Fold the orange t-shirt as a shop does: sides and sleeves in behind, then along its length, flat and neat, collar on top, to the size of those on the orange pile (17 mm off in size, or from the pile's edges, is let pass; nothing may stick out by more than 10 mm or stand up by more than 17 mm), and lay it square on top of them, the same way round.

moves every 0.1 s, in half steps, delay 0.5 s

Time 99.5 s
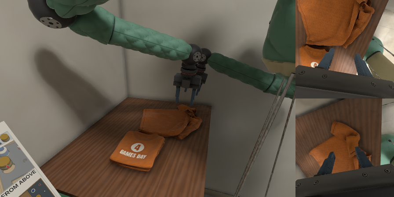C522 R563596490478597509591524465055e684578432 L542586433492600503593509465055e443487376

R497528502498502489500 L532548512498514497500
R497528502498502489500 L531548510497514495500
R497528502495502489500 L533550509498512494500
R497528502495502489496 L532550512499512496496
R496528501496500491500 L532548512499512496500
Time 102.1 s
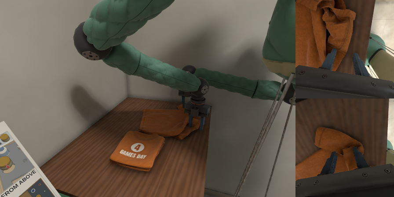C522 R561621493503600498592497462044e672579437 L560625441500600500582500443045e462511388

R499502498 L501502497
L501502497
R501500497 L501502497
R501502497 L499502498
R501502497 L499502498
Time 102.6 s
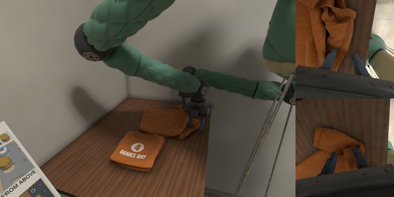C522 R561623492503600498592496462044e672579436 L560626441500600500582500443045e462512388

R501502497 L501502497
R501502497 L501502497
R501502497
R499500498502500499494 L501502497500500500494
hold
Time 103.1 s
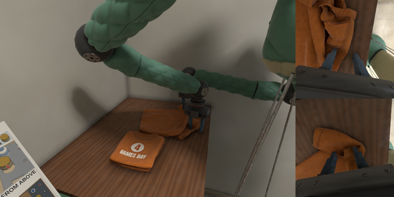C522 R561624493503600498592496462044e672580436 L560628441500600500582500443045e463512388

hold
L499500496
hold
L501502497
hold
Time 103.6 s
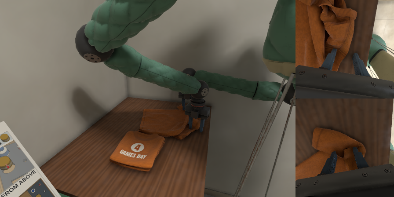C522 R561625493503600499592496462044e672580436 L560628441500600500582500443045e463513388

R499498496
R501500497500500500493 L501502497499500498493
hold
hold
R501500497
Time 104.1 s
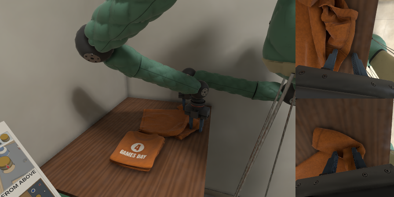C522 R561625493504600499592496462038e672580436 L560628441500600501582500443039e463513388

R501502497500500500494 L501500494500500500494
hold
R501500497 L502502496499500498497
R501502497
R501502497500500500493 L501500497500500500495
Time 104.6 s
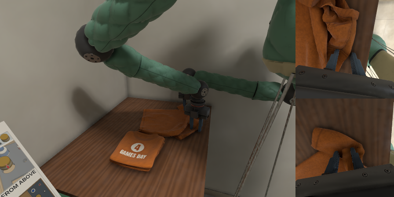C522 R561625493504600499592496462031e672580436 L560628441500600500582500443032e463513388

R499500498
R499500498 L501502497
hold
R501500497500500500494 L499502496499500498493
hold
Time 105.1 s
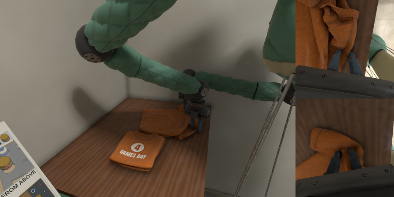C522 R561627492504600499592496462018e672580436 L560628441500600500582500443019e463513388

R501502497
hold
hold
R499500498
R499500498501500502495 L502502496500500500496
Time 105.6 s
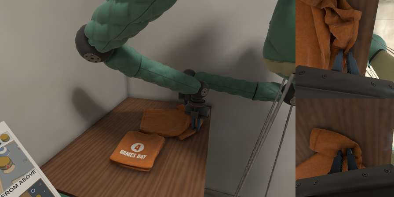C522 R561627492504600498592496462013e672580436 L560628441500600500582500443012e463513388

hold
L501502494500502500496
R501502497 L501500497
L501500497499500498495
L501502497
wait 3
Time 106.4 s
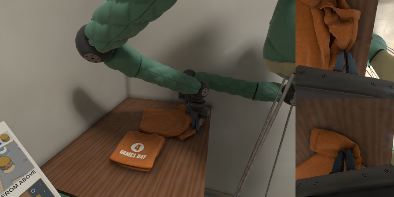C522 R561627493503600499592497462007e672580435 L560628441500600500582501443007e463513388

hold
hold
hold
hold
hold
R501500497
hold
hold
hold
R499502498
hold
hold
hold
R501500497
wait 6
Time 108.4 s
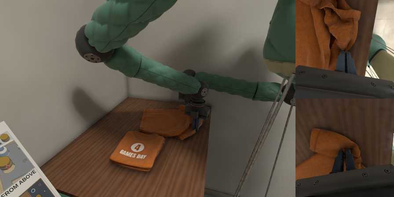C522 R561627493503600499592497462007e672580435 L560628441500600500582500443002e463513388

hold
R501502497
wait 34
R501498497 L499500496501500502500
R502486496503500505500 L497488495503496505500
R505474494505502511500 L492472496506492508500
R509466492507502514495 L491462494507490510500
R509462492507500514500 L492460491507492510500
R507464493506500515500 L490460492505492511500
R507468495505500514500 L491464494505490511500e497480509
R505478497 L495478496505494507500
hold
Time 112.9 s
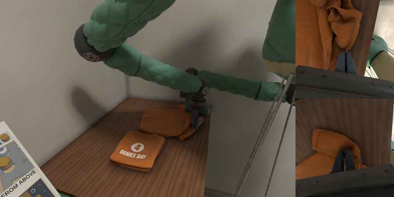C522 R562624492498600501592502461006e674580434 L559625441496600503584505446002e462512388

hold
hold
hold
hold
hold
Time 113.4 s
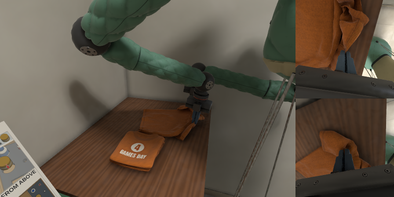C522 R564617491488599505591513462003e682579430 L557617440488599507587514453002e461508389

R502496499501500502500 L499496496
R503492501 L495492493501498502500
R504490499502500503500 L492490491502496503500
R503490498 L493490490
R503492498501498502500 L493490490501498502500
R503490498501498502500 L494490492501496502500
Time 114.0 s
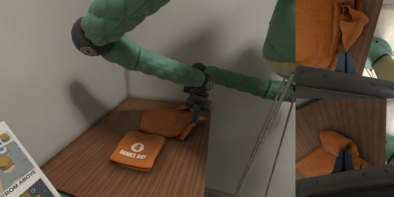C522 R564617491488599505591513462003e682579430 L557617440488599507587514452002e461508389

R504490499 L493492493499496503500
R503490498501500502500 L492492491499498503500
R503490498502500503500 L493490490502498503500
R503490498 L493490490502496503500
R503492498501498502500 L493490490
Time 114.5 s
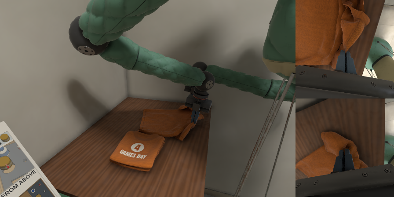C522 R565615491486599506591515462003e684579430 L555615439486599507587516454002e459507387

R503492498499498503500 L493490493501498502500
R504490499501500504500 L493492493501498502500
R504490499 L492492491501496502500
R504490499 L493490490502496503500
R504490499501498502500 L493490490
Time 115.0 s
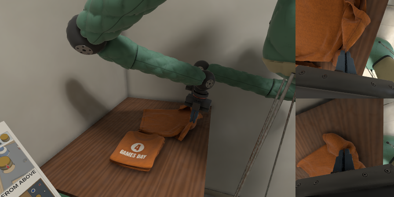C522 R566613492484598507591518463003e685579430 L553613437483598508588518457002e458506387

R504488499502498503500 L493490490501498502500
R504490499 L494490492501496502500
R503490498501500502500 L494490492
R503490498501500502500 L492492491499498503500
R503490498502500503500 L492492491501498504500
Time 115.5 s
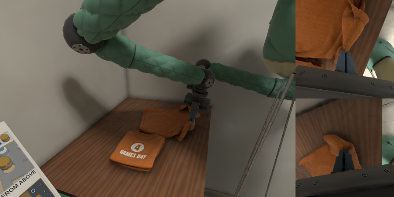C522 R567611492481598507591520463003e687578429 L551611435481598508589520460002e457505385

R503492498 L493490490502496503500e497490502
R505490497501498502500 L493490490e496490501
R504490499501498502500 L493490490501498502500e495496496
R504490499502500503500 L493490490499498503500e497498495
R503490498 L493490493501496502500e498496497
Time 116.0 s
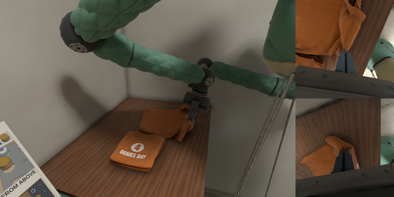C522 R568609492479597508591522464003e689578429 L549609433480598508590522462002e455504384

R503490498501498502500 L493492493502496503500
R502492499499498503500 L494494492
R502494499 L498494494
hold
hold
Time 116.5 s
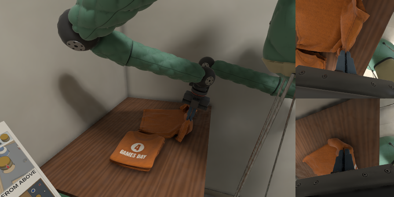C522 R569607493477597509590525465003e691577428 L548607431477597509590524464002e454503383

hold
hold
hold
hold
Re477514484
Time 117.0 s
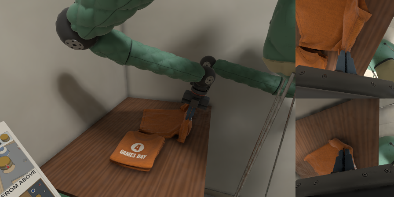C522 R570606493476597509590526466003e692577428 L546606431476597509590526466002e454502383

R499496498e460526462
Re452530451
Re450528452
R501498497e448526453
Re447524454
Re459516468
hold
R502496499502500499500
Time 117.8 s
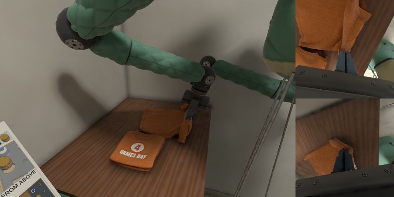C522 R570606493475596509590526466003e687581421 L546606431476597509590526466002e454502383

hold
hold
hold
hold
R491484501503500505500 L490484500501500502500
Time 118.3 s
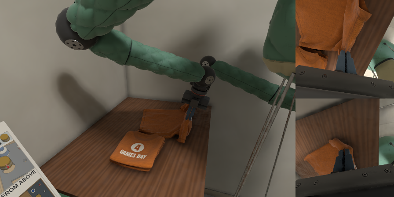C522 R570606493476597509590526466003e678586410 L546606431476597509590526466002e454502383

R482470505505500511500 L481470504502500506500
R477462506506500515500 L477462506503500508500
R475458505506500515500 L475460505504500509500
R475456505506500515500 L473458506504498509500
R472454509507500517500 L473456506502498511500e489464505
R472452509508500519500 L470454506502500511500e489460505
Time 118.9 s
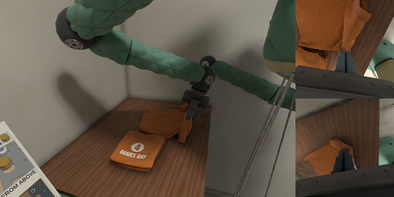C522 R570606493475596510590526466003e678586410 L546606431475597509590526466002e453501383

R472452509508500519500 L468452507505500511500e487458502
R470450509508500519500 L468450507505500511500e486456500
R467446508506500520500 L467446508503500512500
R465444509507500522500 L465446509503500512500
R466444511509500520500 L465446509503500512500
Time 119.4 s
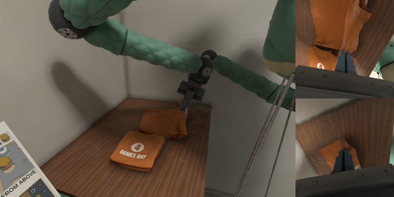C522 R562595496461591515585542468003e674587409 L539595433468594512588535467002e450493383

R465444512508502519500 L464446510505500511500
R462444512507502517500 L462446512504500509500e483452490
R457444512506500515500 L457446512504500509500e486450490
R454448514505500511500 L456448513502498511500e481450486
R454448514504500509500 L454448514504498509500e484456484
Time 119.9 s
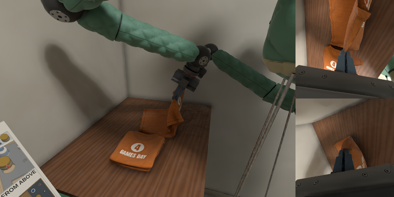C522 R555583498447582520577557471003e669588409 L531583436459590515584544468002e447482384

R454446514504500509500 L454448514503500508500e480454478
R454446514505500511500 L453448513503500508500e481454476
R454444514505500511500 L451446514504500509500
R454446514504500509500 L454448514504500509500
R455448516504500509500 L454448514504500509500
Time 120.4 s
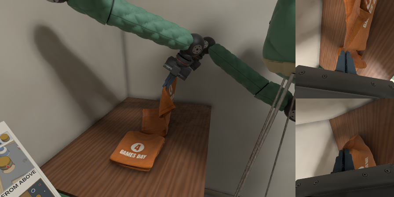C522 R543567503434571525566570475003e659588412 L519567440450585519579553470002e443469381

R455446516505500511500 L452446516501500509500
R457448515504500509500 L457448515501500509500e489456481
R454446514504500509500 L455448516504500509500e492458481
R454448514502500511500 L456450513503500508500e493466478
R452454516503500508500 L454454514502500506500e490470475
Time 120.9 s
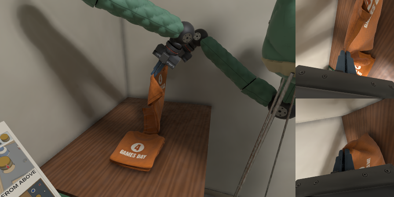C522 R530553508428564527560577477003e647587419 L506554445444580521575560472002e439457376

R454460517 L451460517503500505500e488474472
R454464517502500503500 L451466517502500503500e489476474
R451464517 L452466516501500504500
R452466516 L454466514501500504500
R457468515501500502500 L457468515502500503500
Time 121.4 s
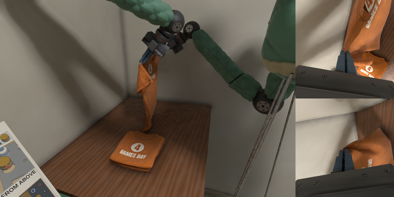C522 R517540512423557529553582480003e633584427 L493540450438575523570566473002e436445369

R460468515 L458468517502500503500
R464470515 L461470514501500504500
R464472515499502503500 L463472513501500504500
R466472514 L467474513502500503500e498488489
R469476511501500502500 L469476511e500488493
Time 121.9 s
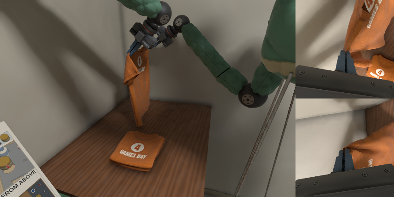C522 R503531517422555530551584481003e620579434 L479531455436573524568569474002e433438362

R474476508 L472476509502498503500
R486484505501500502500 L486484505
L498492501
L504496499498500501500
hold
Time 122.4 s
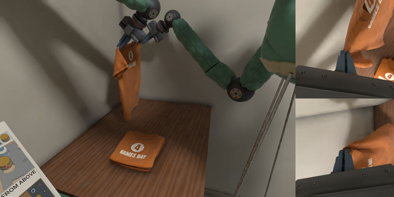C522 R492524522421554530550584481003e609573440 L468524459434570525566571475002e432433356

hold
R503498501
R504498502 L503498501
R505498504 L506496501
hold
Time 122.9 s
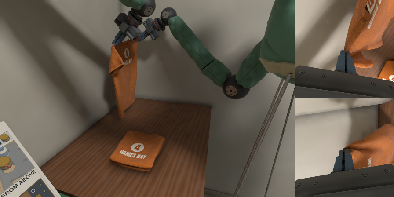C522 R488521523421553530550585481003e605571442 L464522460433569525565572476002e431431355

R506496501
hold
hold
hold
hold
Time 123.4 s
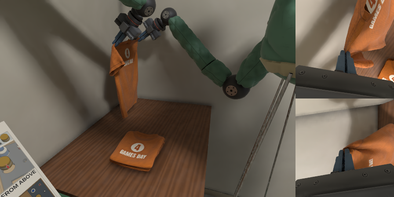C522 R488521524421553530550585481003e606571442 L464522461433570525565572476002e432431355

hold
hold
hold
hold
hold
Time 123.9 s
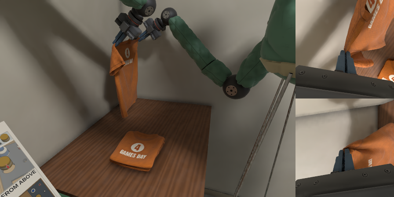C522 R488521524421553530550585481003e606571442 L464521461433570525565572476002e432431355

hold
hold
hold
hold
R504514499500500500500 L504514499
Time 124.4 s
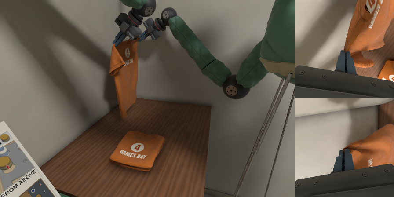C522 R488521524421553530550585481003e606571442 L464521461433570525565572476002e432431355

R506532498499500498500 L507530500
R508540497499500498500 L509538499500502500500
R508542497499500498500 L511542498
R511544495498500497500 L514544495e505530521
R517546493498500497500e521510495 L518546495e505530525
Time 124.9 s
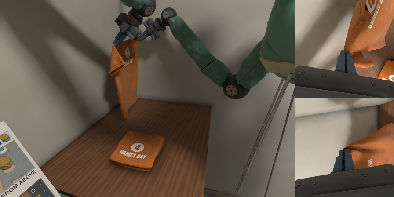C522 R488521524421553530550585481003e606571442 L464522461433569525565572476002e432431355

R526542492499500496500e527510494 L527542494e505534525
R534542489 L534542489499500498500e505536525
R537546487498500497500 L537546487e508542526
R537548487498500497500 L539546486499500498500e508538526
R535550488498500497500 L539550486499500498500e507540524
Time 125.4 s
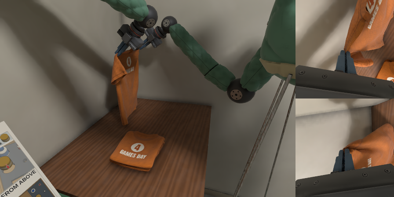C522 R490534523422556529552583480003e610575438 L466534460433570526565572475002e432438358

R537548487499500496500 L537548487501500497500e511542526
R540550485498500494500 L540552485498500497500e509544523
R542548483498500494500 L544548482498500497500e512542528
R546546483498500494500 L548546482
R552546481498500494500 L551546479499500496500
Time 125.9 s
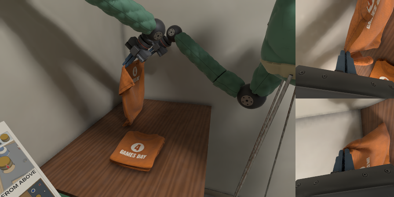C522 R497546520424559529555581479003e620580433 L474546457434571525566571475002e433447364

R552544481497500495500 L551544479
R550542481497500495500 L551542479498500497500e514540524
R550544481498500494500 L551544479498500497500e519542528
R550544481497500492500 L552544481499500496500e517540525
R551546479497500492500 L551544479499500496500
